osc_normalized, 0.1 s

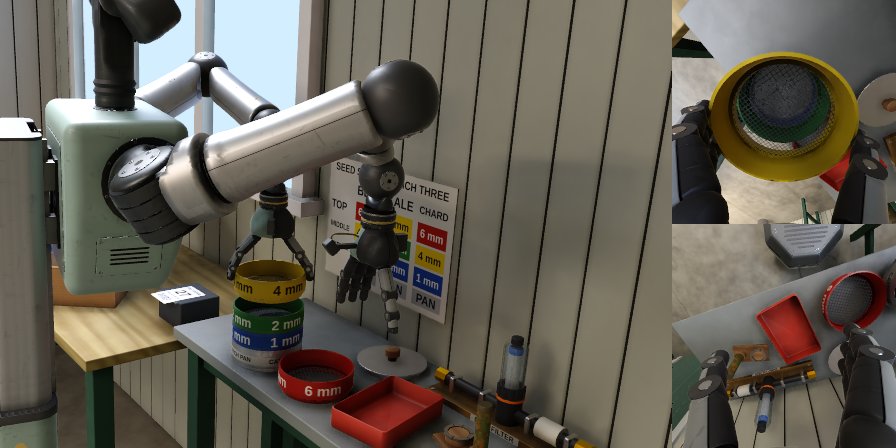R 457 -164 240, 0 0 -100, 0 100 0, 126, tips 0 -75 145, 23 74 147, 0 74 147, -23 74 147. L 401 181 193, 0 0 -100, 90 -43 0, 126, tips 0 83 140, 23 -82 142, 0 -84 140, -23 -80 142. Base. Camera -156 -1244 720, 43 87 -26, 90 -43 6

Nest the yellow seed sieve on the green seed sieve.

[0.000, 0.000, 0.000, 0.000, 0.000, 0.000, -1.00, 0.000, 0.000, 0.000, 0.000, 0.000, 0.000, 0.000, 0.000, 0.000, 0.000, 0.000, 0.000, -0.004, 0.002, -0.043, 0.006, 0.003, 0.000, -1.00, 0.000, 0.000, 0.000, 0.000, 0.000, 0.000, 0.000, 0.000, 0.000, 0.000, 0.000, 0.000, 0.000, 0.000, 0.000]
